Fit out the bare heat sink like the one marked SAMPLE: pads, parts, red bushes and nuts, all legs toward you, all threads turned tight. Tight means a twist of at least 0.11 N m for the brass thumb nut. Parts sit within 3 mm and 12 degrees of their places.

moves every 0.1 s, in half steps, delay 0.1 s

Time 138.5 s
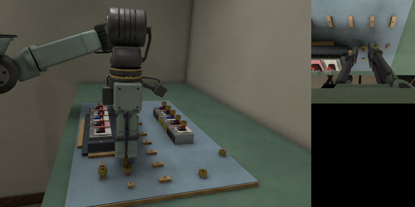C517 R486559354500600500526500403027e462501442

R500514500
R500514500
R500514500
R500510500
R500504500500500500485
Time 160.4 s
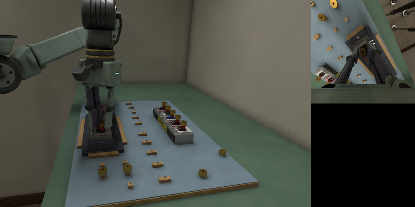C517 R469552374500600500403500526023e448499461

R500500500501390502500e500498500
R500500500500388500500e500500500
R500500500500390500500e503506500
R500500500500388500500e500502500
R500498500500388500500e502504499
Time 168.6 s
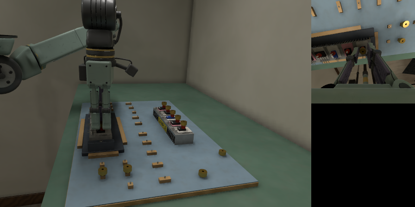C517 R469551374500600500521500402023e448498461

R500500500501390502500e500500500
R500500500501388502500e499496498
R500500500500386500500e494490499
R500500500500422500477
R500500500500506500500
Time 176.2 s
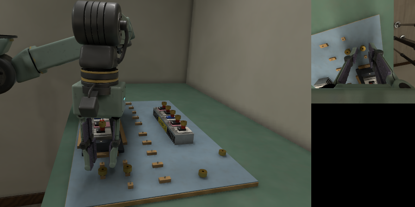C517 R476558341500600500400500500030e467502431

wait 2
R500508500
R501514502
R501516502
R501514502
R500514500
R500514500
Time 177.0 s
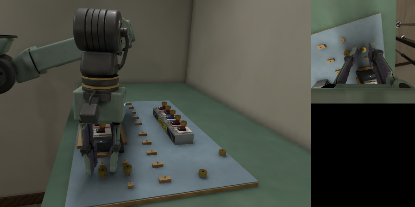C517 R477561341500600500400500501030e467504432

hold
R500504500500500500482
hold
hold
hold
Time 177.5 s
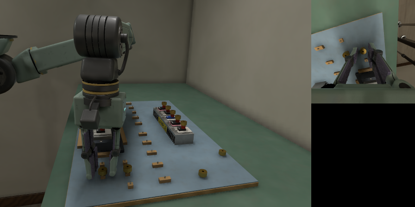C517 R477563341500600499400500500025e467504432

hold
hold
R500498500500500500495
R500492500
R500482503500496500500
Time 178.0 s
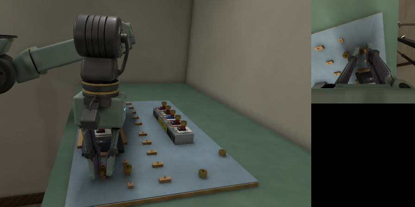C517 R477563341500600500400500501016e467504432

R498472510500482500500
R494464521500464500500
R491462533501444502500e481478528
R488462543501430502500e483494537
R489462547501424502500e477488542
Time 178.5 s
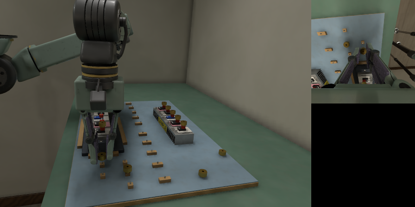C517 R476555346500600500403500476016e464500436

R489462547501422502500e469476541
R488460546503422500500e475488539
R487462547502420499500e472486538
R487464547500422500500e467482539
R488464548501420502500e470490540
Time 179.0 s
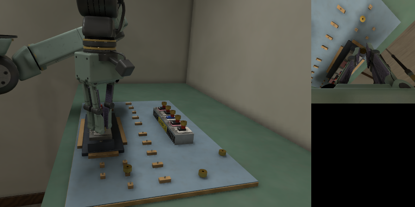C517 R473545358500600500443500418017e457496447

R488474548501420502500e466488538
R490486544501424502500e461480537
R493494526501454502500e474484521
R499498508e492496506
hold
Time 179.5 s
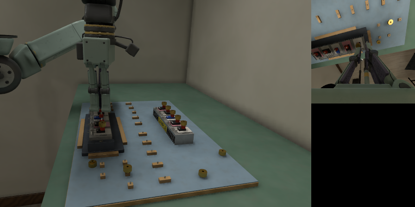C517 R470539370500600500503500400011e448492457

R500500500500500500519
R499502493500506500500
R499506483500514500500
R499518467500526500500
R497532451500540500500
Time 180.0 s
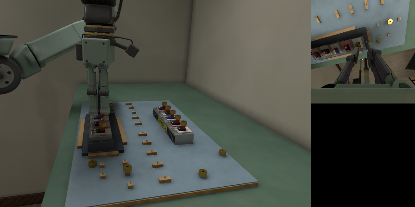C517 R470540368500600500500500400027e450493455

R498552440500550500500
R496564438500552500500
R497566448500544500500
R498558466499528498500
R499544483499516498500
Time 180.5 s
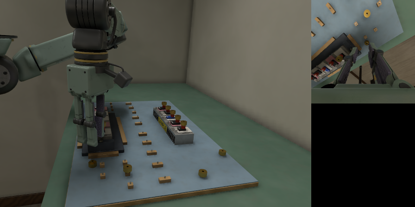C517 R469553354499600501460500408030e461500443

R501528494
R502514499
R500508500
hold
hold
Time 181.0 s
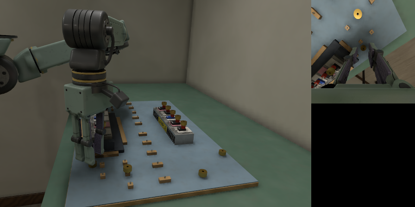C517 R469560352500600500454500411030e463503442

hold
R500506500
R499512498
R499516498
R500514500
R500514500
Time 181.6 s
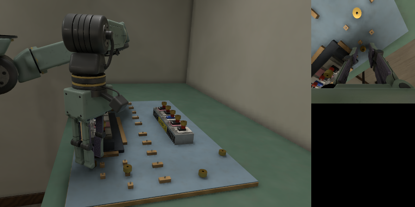C517 R469563351500600500454500411030e463504442

R500512500
R500508500
R500504500
hold
hold
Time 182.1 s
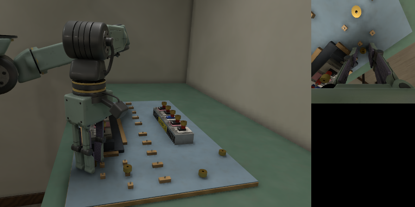C517 R469565351500600500454500411030e464505442

R500500500500500500481
hold
hold
hold
hold
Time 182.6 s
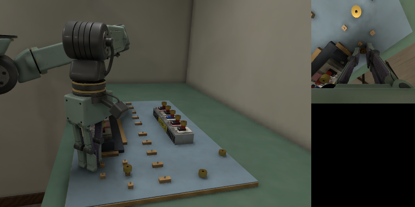C517 R469565351500600500454500411016e464505442

hold
hold
R500492500
R500482500
R504470502e498494501
R510464502499496498500
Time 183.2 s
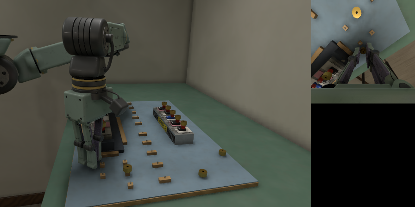C517 R469563351500600500454500411015e463505442

R521460504497492493500
R529458507494488487500
R539464510491486479500
R546470509490482472500
R549478509490480469500e483494524
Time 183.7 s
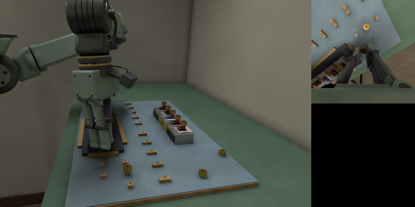C517 R476553353512599495463500407015e460500445

R550482511491480466500e494516521
R550488511491480466500e495516519
R552486510492478465500e490496513
R552490510494478467500e489486506
R550496508496480467500e501504502
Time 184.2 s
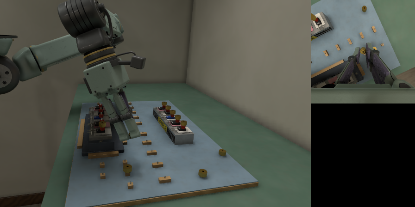C517 R490548355542590492482500402015e457500450

R552498510497480464500e512520496
R552498510498478466500e512512490
R550498508498478466500
R552500507502478465500
R552502507502480465500
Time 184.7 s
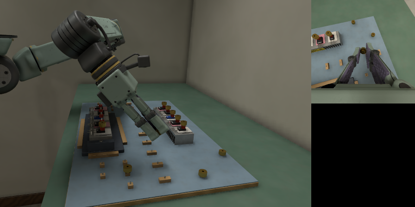C517 R504548358569573501501500400015e459501448

R553506508504480466500
R552508510505480465500
R552508507506480467500
R542510504506484469500
R534512504507486474500
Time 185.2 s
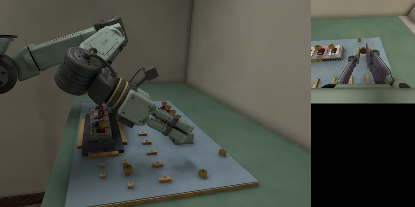C517 R517549359586548517519500402015e463500438

R524512504505490481500
R514510501504494489500
hold
R501502502
R500500500500500500500
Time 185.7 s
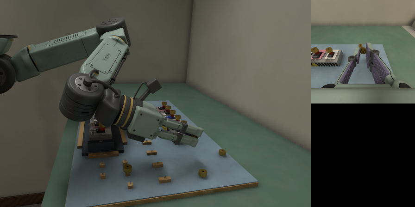C517 R522552360590536524525500403015e466501431

R500500500
R500502500
R501514502
R500526500
R500532500
R498530501
R500528500
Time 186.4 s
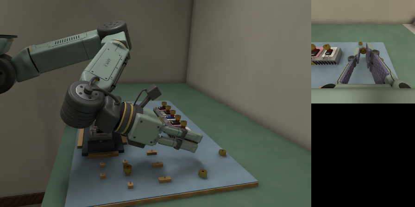C517 R522556360590536524525500403015e467504431

R500528500
R500522500
R500516500
R500510500
R500504500500498500515
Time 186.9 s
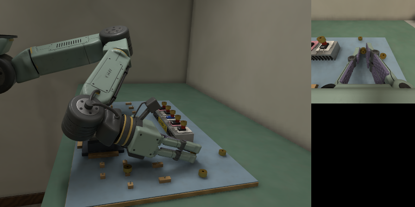C517 R522562360590536524525500403015e469508430

hold
hold
hold
hold
hold
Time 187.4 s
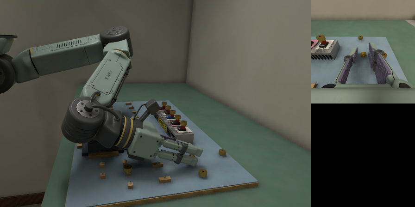C517 R522563360590536525526500404031e469508429

hold
R500496500
R500488500
R500476500
R500468500500500500515
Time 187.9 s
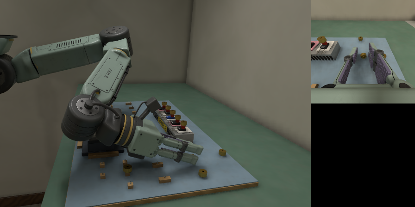C517 R522561360590536525526500404031e469508429

R501466502498500504500e489474509
R501472502496500511500
R504480502494500521500
R507486502493500529500
R510490502491500533500
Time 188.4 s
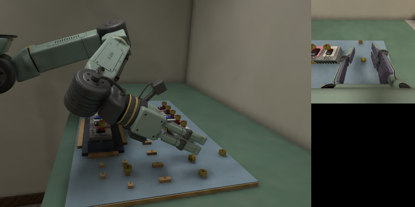C517 R523554360585547523526500404046e466503433

R508492501488502536500
R508496501489500537500
R510498502489500537500
R510500502489500537500
R511502504489500537500
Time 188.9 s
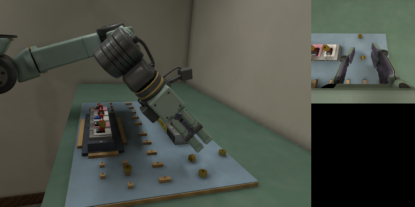C517 R525553361565574518526500403046e465504438

R510504502489500537500
R510506502489500537500
R510504502489500534500
R511506504491500536500
R513508503489500537500
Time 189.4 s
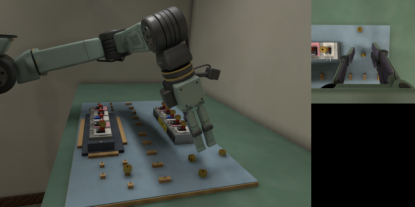C517 R528554361535593510526500403046e467509437

R511508501489500534500
R510510502489500534500
R508510504491500533500
R508508504493500523500
R506506501496500514500
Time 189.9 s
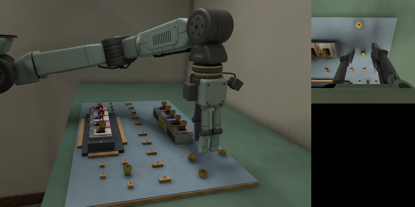C517 R530556362504600501526500403046e470514430

hold
R500500500
hold
hold
hold
R503500503500494500460
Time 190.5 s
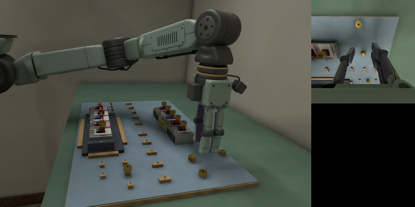C517 R531557362500600500526500403046e471515428

R502502506500488500460
R502508512500480500460
R501514514500474500460
R502516512500478500500
R501516507500484500500
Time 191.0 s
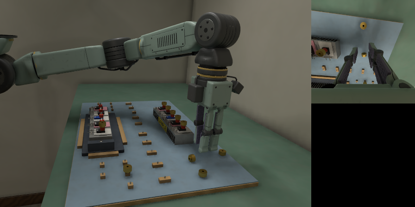C517 R531558364500600500539500408025e471515429

R500518503
R500518503
R500514500
hold
R499502498
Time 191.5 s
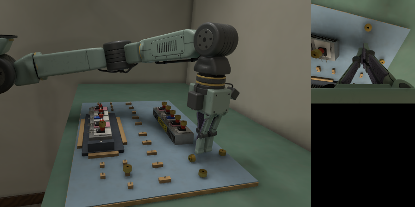C517 R531562365500600500545500411000e471517431

R496500498
R493500498
R491500495
R489500493
R488500494
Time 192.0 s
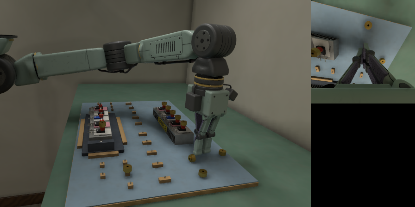C517 R530563365500600500545500411000e471517431

R488500494
R489500493
R492500493
R495498497
R497492500
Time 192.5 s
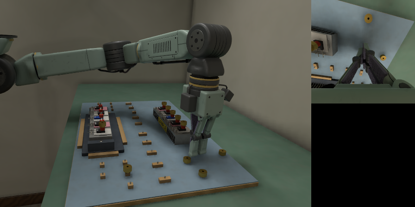C517 R527563363500600500545500411000e470517432

R498486501501500502530
R500482500
R497484497
R488492492500496500500
R480498485500494500500
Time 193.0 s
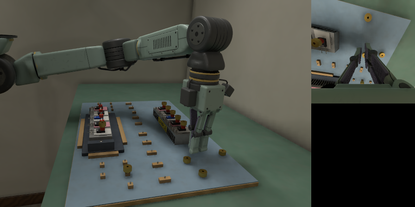C517 R527559363500600500545501411013e470515431

R478502482500492500500
R479504484500494500500
R486506489500496500500
hold
R500502500
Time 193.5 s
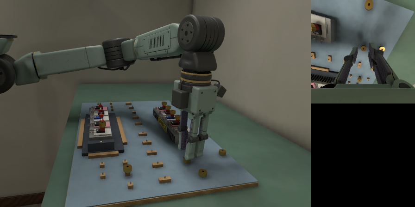C517 R522560359500600501550500413030e470515431

hold
hold
R500496500500494500500
R500494500500486500500
R500496500500474500500
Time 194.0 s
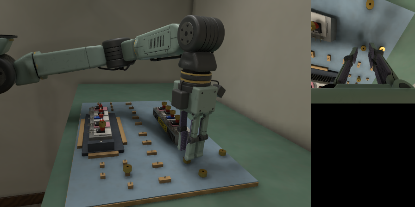C517 R522559359500600500553500415030e470515431

R500500500500468500500e502504499
R502502499500472500500
R502504499500480500500
R500504500
R500502500500496500500
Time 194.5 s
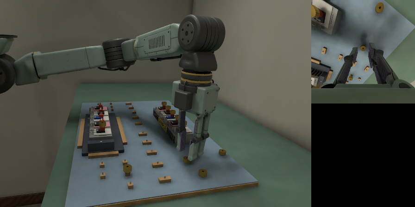C517 R522560359500600500570500429030e470515431

R500502500
hold
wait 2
R499508498
R497514500
R497516500
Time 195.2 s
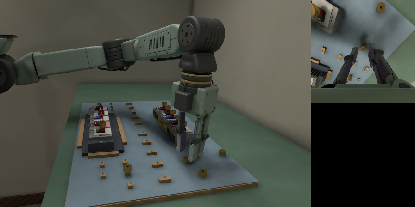C517 R522560359500600500571500429030e470516431

R500514500
R502514499
R500514500
R500508500
R500504500
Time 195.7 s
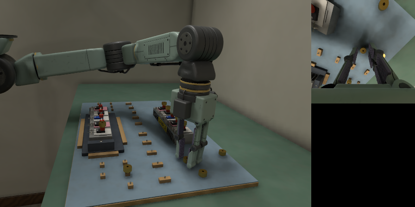C517 R521565359500600500571500429030e470518432

hold
R500500500500502500481
hold
R500500500500500500500
R500500500
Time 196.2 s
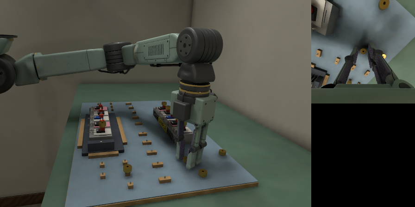C517 R521565359500600500570500429024e470518432

hold
hold
R500498500
R498490501
R493478503
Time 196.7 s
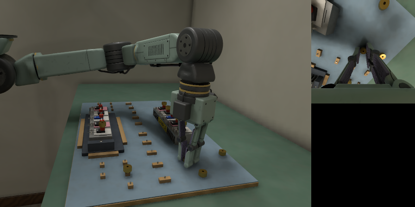C517 R521565359500600500570500429016e470518432

R476462512500498500500
R457448520e480460532
R434442530500496500500e466444551
R418442536498494501500e459448561
R409444540500494503500e458462562
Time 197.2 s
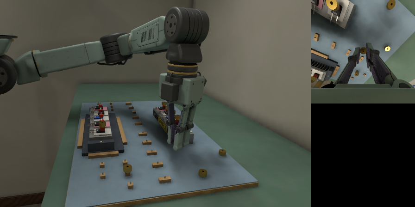C517 R513555363501600500571500430016e466510439

R409446543500496503500e457470558
R409454543501496502500e454476558
R408468542500494503500e456486557
R406490543501494504500
R410506542500494503500
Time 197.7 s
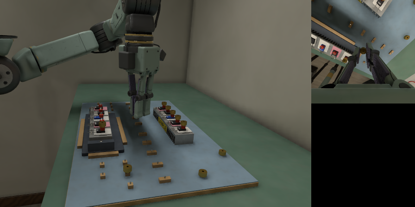C517 R489542374501600500575499434016e454502455

R412520541
R422528535500496503500
R442526527e471516534
R463518517501498502500e482514522
R484512508501498502500
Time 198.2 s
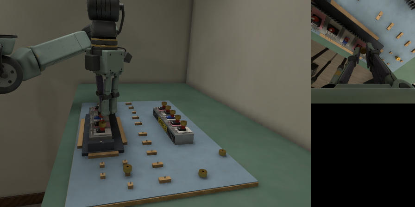C517 R468547384501600500577499437016e443504469

R494508502
hold
hold
hold
R502502499
R500508497
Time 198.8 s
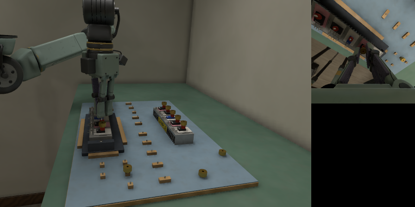C517 R466548385500600500578500437016e442505470

R500510497
R500510500
R500508500
R500508500
hold
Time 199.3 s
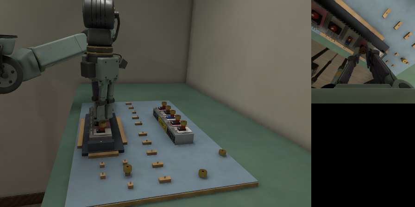C517 R466551385500600500578500437016e442506470

hold
R502502499500544500492e501504502
R502502499500588500500e504510502
R502502499498608501500e498498501
R502502499498610501500
R502502499499608498504e500502500
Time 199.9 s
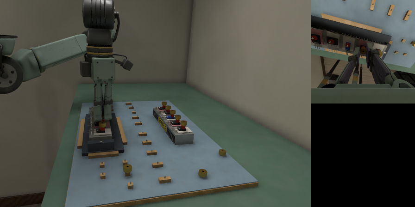C517 R466551385500600501538501407016e443506470

R500502497497606500500e503506497
R500502497498580501500e498498501
R500502497498554501500e494488499
R500502497500540500500
R500502497499536498500
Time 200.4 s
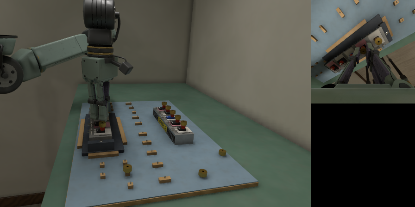C517 R466551385500600500462500408016e442506470

R500502497497536500500
R500502497498542501500e498498501
R500502497500566500500e498496501
R500502497500592500500e500498500
R499502498498604501500e503508500
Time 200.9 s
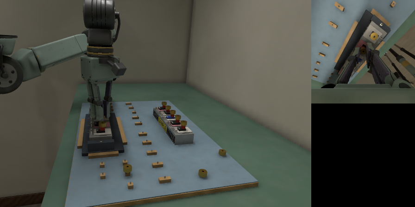C517 R466551385500600501428500431016e443507471

R497502497498608501500e498498501
R497502497498612501500e500500500
R497502497498610501500e500500500
R499502498498610501500e503508500
R499502498498608501500e502502499
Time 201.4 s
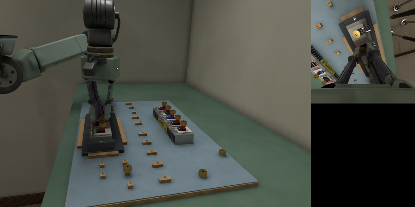C517 R467551385500600500402500521016e443507471

R499502498500608500500e499496498
R497502500500610500500e500498497
R497502500500610500500e497496500
R497502500498610501500e504510499
R497502500500608503500e503502497
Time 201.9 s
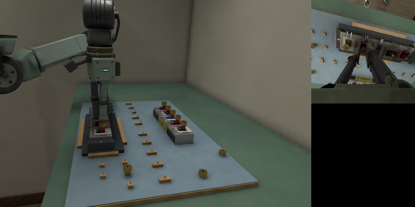C517 R466551385501600500464500593016e442506470

R497502500501610502500e503500497
R497502500500608500500e498498501
R498502501500610500500
R500502500500610500500e519538495
R500502500498602501500
